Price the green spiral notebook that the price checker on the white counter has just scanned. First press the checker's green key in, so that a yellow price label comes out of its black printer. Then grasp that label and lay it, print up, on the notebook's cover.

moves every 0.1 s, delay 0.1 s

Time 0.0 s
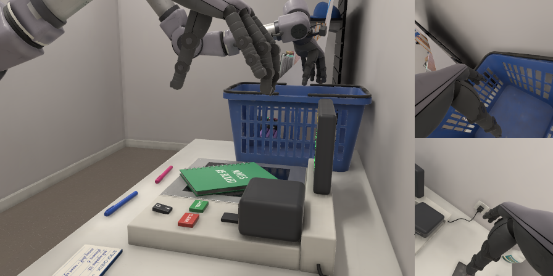C514 R506511371500600500596500473096t515488623i526605624m505606625r484606622l460602603e414503393 L585527554501600500435501424096t515512623i526395624m505394625r484394622l460398603e489498540

hold
Rm500498500
Rm500481499r501490501l500498501
Rm500456485r504458494l505476507
Rm500445462r505437467l511447495
Ri500499500m500460457r503450447l512440467
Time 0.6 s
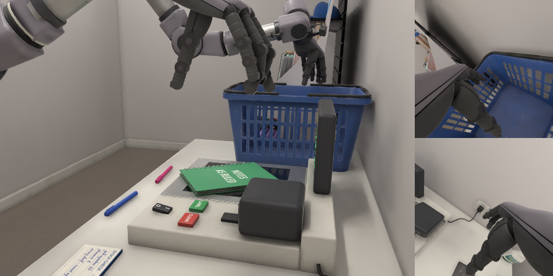C514 R506511371500600500596500473085t515488623i526605624m505571617r487575620l464586609e414503393 L585527554501600500435501424096t515512623i526395624m505394625r484394622l460398603e489498540

Rm500483470r501479458l507463454
Rr500497480l501491467
Ri500501500m500499494r500499494l499502485
Ri500499501m500500495r500500495l500501494
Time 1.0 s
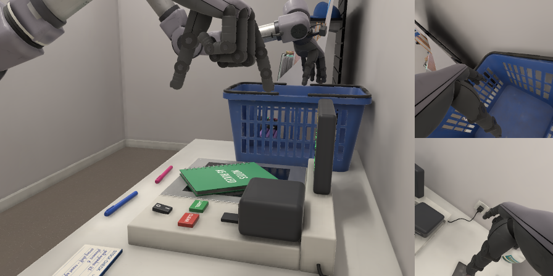C514 R506511371500600500596500473071t515488623i526604624m505543579r489539570l473537564e414503393 L585527554501600500435501424096t515512623i526395624m505394625r484394622l460398603e489498540

R498500499501502500500t500503501i499492501 L497500500500500499500
R496500498502506500500t500507501i499488501r500501498 L492500500500501498500
R492501497502511500500t500510501i499488500l500500499 L485501500500501497500
R490502495503515500500t500511500i499490495 L479500501499502496500
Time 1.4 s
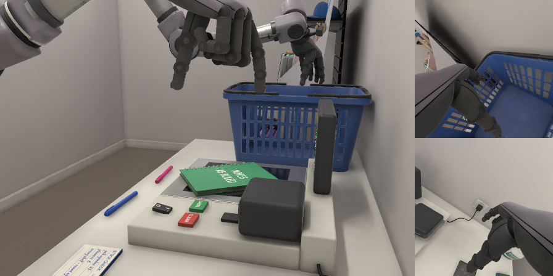C514 R505511370500600502594501467061t515493624i525594626m505543574r489540566l473537560e413502393 L583527554503600500435502424096t515512623i526395624m505394625r484394622l460398603e487499541

R488503495504517500500t500510498i499490491 L476500502499502495500
R487504495504517499500t500510493i500496494 L475500502500502495500
R488505495504516499500t500506495i500498496 L474500502500502496500
R488506494504516500500t500505493 L472500501499502497500
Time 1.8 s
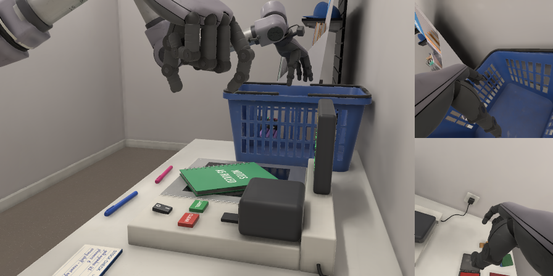C514 R500513368502600507583502444041t515507620i524584618m505543574r489540566l473538559e408502392 L572527554510599499433507426096t515512623i526395624m505394625r484394622l460398603e475506544

R488507494504517500500t500503501i500495498 L472500502499502497500
R488508495504517500500t500509501i499490498m500500497r500500497l500500498 L471500503499502498500
R488509495504517500500t500501500i500499500m500501500r500501500l500499500 L470500503500501498500
R488510495504517500500t500498496i500504500m500500501r500500501l500500501 L469500503500501498500
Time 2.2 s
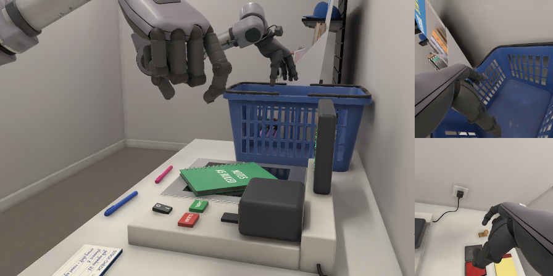C514 R495516366505599513566506425031t515514619i523576616m505543573r489540565l473538558e404502392 L560527555515599498431509428096t515512623i526395624m505394625r484394622l460398603e461511548

R488511495504517500500l500500501 L469501503499502499500
R488512495504516500500i500503500 L470500504
R488514495504517500500 L468500504500502500500
R487515494504517500500 L467500503
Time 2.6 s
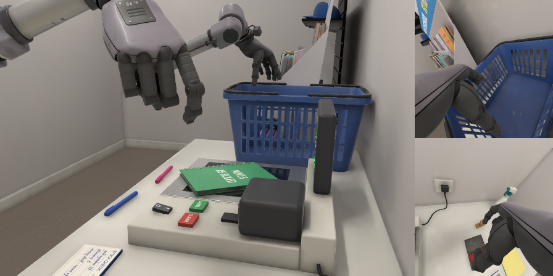C514 R489521363510598518542512410038t515510615i524582616m505543574r489540566l473537560e399503394 L544527557517599497429510430096t515512623i526395624m505394625r484394622l460398603e444513553

R487516496504517500500 L467500504500501500500
R488515495504516500500 L469500504500501501500
R488517495504517500500 L468501505500502502500
R488518495504517500500 L468501505
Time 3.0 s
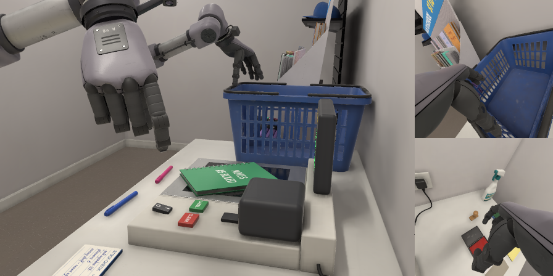C514 R484528362515597521521517404038t515510615i524582616m505543574r489540566l473537560e396503394 L532527558516599497428509431096t515512623i526395624m505394625r484394622l460398603e433513555

R488520496504517500500 L467500506500501502500
R488520496504516499500 L468500505500501503500
R488521495504516499500 L469500505500501503500
R487523495504517500500 L468501506500501503500
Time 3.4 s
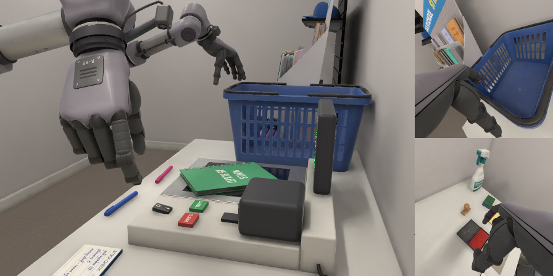C514 R479536360521595522496524403038t515510615i524582616m505543574r489540566l473537560e393503396 L517527561513599497427507433096t515512623i526395624m505394625r484394622l460398603e419510560

R488524496504517500500 L468502506501501504500
R488524496504516500500 L468502506501501505500
R489522496503514500500 L471504506501501505500
R492516498502511500500 L479507506501500505500
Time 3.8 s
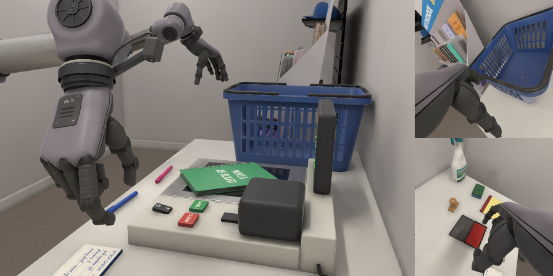C514 R474547358527594522472530409038t515510615i524582616m505543574r489540566l473537560e391503398 L503528563507600498425503434096t515512623i526395624m505394625r484394622l460398603e405504564

R497509499501506500500 L488506504501500504500
hold
R500500499500500500500
hold
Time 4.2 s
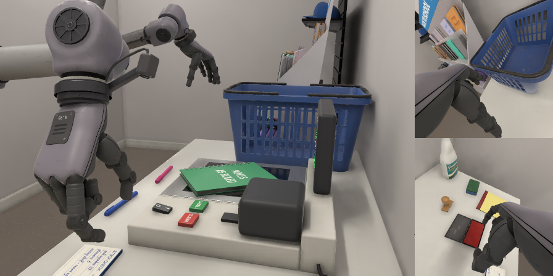C514 R473550357529593521465531412038t515510615i524582616m505543574r489540566l473537560e390504399 L498530565502600499425501434096t515512623i526395624m505394625r484394622l460398603e400501566

hold
B500503500
B499511500
L500500501 B497522500
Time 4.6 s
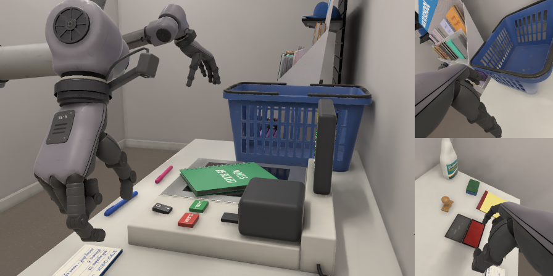C514 R473550358529593521465531412038t515510615i524582616m505543574r489540566l473537560e390504399 L498530565502600499425501434096t515512623i526395624m505394625r484394622l460398603e400501566

B496534500
B495543500
B494550500
B493556499
